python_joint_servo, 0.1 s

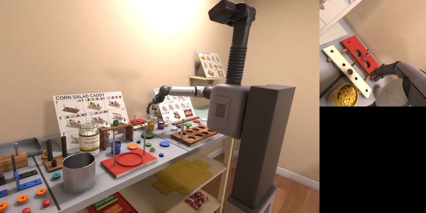R joints 84 31 92 84 -126 -67 59, 622 -52 973, 0 0 -100, 100 1 0, 68, tips 13 -1 104, 20 80 106, 6 79 105, -9 34 55. Torso joints 809. Base. Camera -300 753 1317, 71 -67 -23, -68 -73 6
arm.servo_j([1.473, 0.541, 1.612, 1.458, -2.194, -1.176, 1.021])
arm.gripper.move(0.068)
arm.move_thumb(0.013, -0.001, 0.104)
arm.move_index(0.020, 0.080, 0.106)
arm.move_middle(0.006, 0.079, 0.105)
arm.move_ring(-0.009, 0.034, 0.055)
torso.move(0.809)
base.move(0.000, 0.000, 0.000)

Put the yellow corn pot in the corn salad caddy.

arm.servo_j([1.440, 0.533, 1.600, 1.444, -2.227, -1.145, 1.038])
arm.gripper.move(0.067)
torso.move(0.810)
